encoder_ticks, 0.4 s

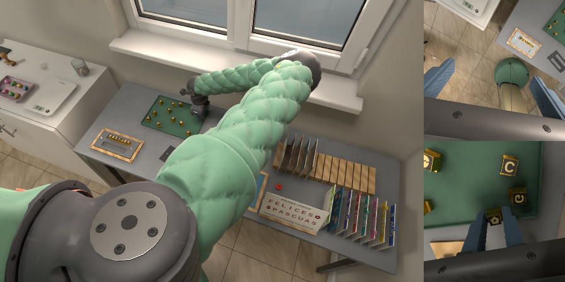R joints 74 32 -118 81 79 -52 -20, 780 -193 790, 0 -1 -100, 97 -23 0, 23. L joints 114 69 -100 112 102 -98 43, 678 425 1415, 0 0 -100, 0 -100 0, 110. Torso joints 914. Base. Camera 46 -337 1783, 51 7 -85, 7 -100 -4
2891,2410,702,2972,2949,1454,1818,23,3349,2834,906,3326,3213,934,2541,110,914,0,0,2048

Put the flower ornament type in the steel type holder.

2889,2408,703,2968,2949,1455,1816,0,3349,2834,906,3326,3213,934,2541,110,914,0,0,2048
